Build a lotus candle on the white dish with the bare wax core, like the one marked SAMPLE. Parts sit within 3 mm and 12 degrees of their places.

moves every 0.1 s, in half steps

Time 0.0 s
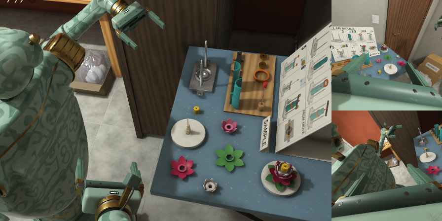C553 R455683353477531592591540509110e428724283 L473705480568520429427511433110e378733500

L500500500500500500460
L508504493500500500460
L520510481499500502460
L538520463496500503471
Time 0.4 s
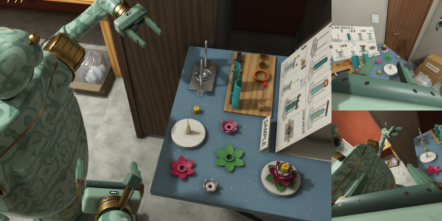C553 R455683353477531592591540509110e428724283 L476707478568520429427510433046e379734501

L557532445495500502500
L571538435495498502500
L575540432496498505500
L573540431496498505500
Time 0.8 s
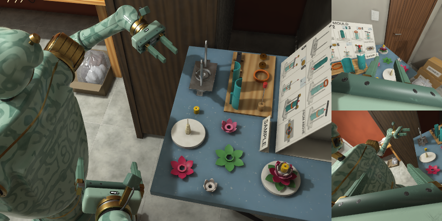C553 R455683353477531592591540509110e428724283 L489714466567519429427506432042e388737502

L573540431494498504500
L572540428
L570540427496498503500
L566540427501498507500
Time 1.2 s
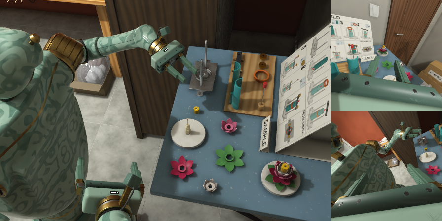C553 R455683353477531592591540509110e428724283 L506724449567518428427501432042e402740504

L560540427511498514500e586490515
L555540427521500521500e602472523
L551540427525500526500
L548540428527500526500
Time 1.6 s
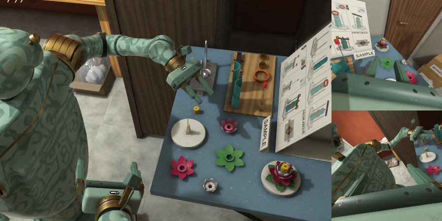C553 R455683353477531592591540509110e428724283 L518732433562538432426500433042e423735507

L545538429530500525500
R498498499 L546536431530500525500e625472467
L546536431530500525500
L544536432530500525500
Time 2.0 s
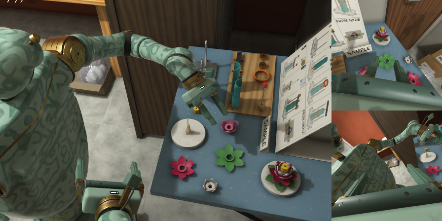C553 R455683353477531592591540509110e428724283 L528740417552562441425500433042e449730501

L539536437530500525500
L531540444524500523500
L525548452520502518500
L519560465514502511500
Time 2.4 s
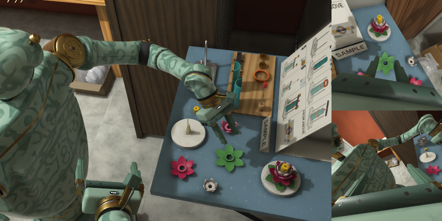C553 R455683353477531592591540510110e428724283 L534750406541578452424500435042e466728486

L513568477
L505560489
L502540496
L500520500
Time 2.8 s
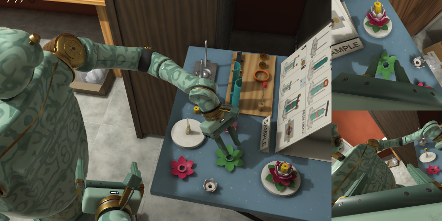C553 R455683353477531592591540509110e428724283 L536760403540579454424500435042e466732482

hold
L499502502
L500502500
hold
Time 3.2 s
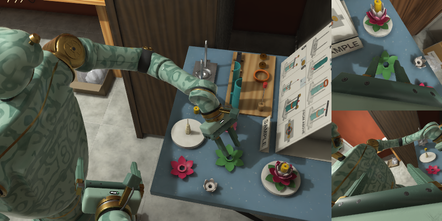C553 R455683353477531592591540509110e428724283 L536762403540579454424500434042e465733481

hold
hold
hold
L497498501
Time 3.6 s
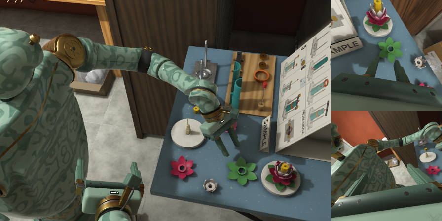C553 R455683353477531592591540510110e428724283 L536762403541579454424500434042e465733481

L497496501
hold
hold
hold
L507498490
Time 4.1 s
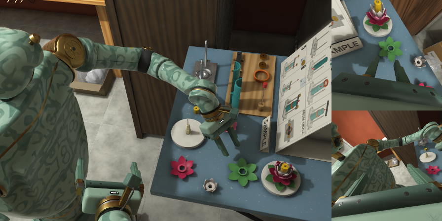C553 R455683353477531592591540510110e428724283 L535762403541579454424500434042e465732482

L515498478
L526498459500498500500
L532498447
L532498447e532488451
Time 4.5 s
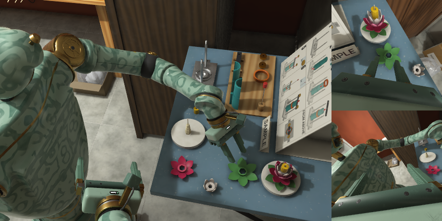C553 R455683353477531592591540509110e428724283 L541761396541579454425500434042e470732473

L526502459e525486461
L516506477
L505510489
L501508498
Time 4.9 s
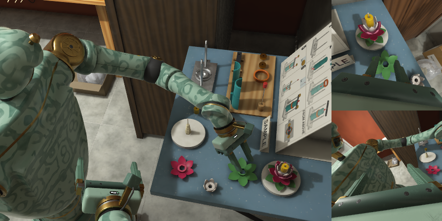C553 R455683353477531592591540510110e428724283 L544762390541579454425500434042e473731468

hold
hold
hold
hold
L500510500
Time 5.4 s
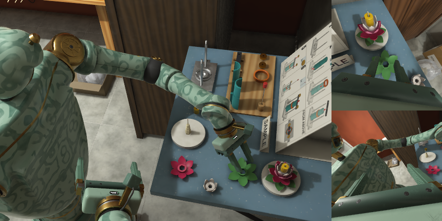C553 R455683353477531592591540510110e428724283 L544763390541579454425500434042e473731468

L501520498
L499528497
L499532497
L500526500
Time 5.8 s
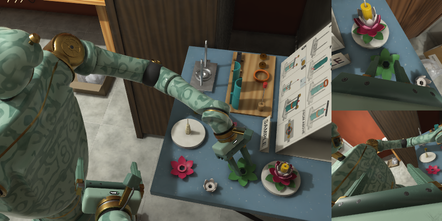C553 R455683353477531592591540510110e428724283 L545769389541579454425500434042e472733466

L499514502
L499506502
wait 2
L498500499
hold
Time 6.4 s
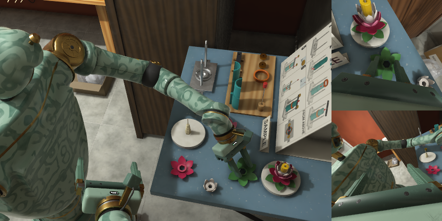C553 R455683353477531592591540510110e428724283 L545771389541579454425500434042e471734466

hold
L500498500497500501460
hold
L499500502500500500500
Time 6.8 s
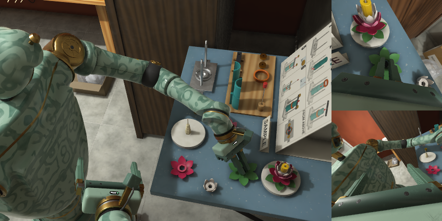C553 R455683353477531592591540510110e428724283 L545771389541578453425499434000e471734466

hold
L500496500
L498478499
L493458505
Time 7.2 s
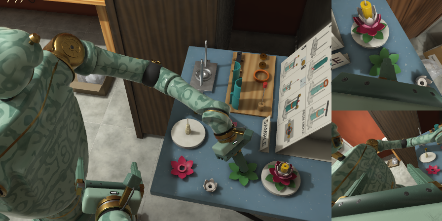C553 R455683353477531592591540510110e428724283 L545770389541579453425500434000e472734466

L471444528500502500500
L444440551500504500500
L429442565500506500500
L423446567499508502500
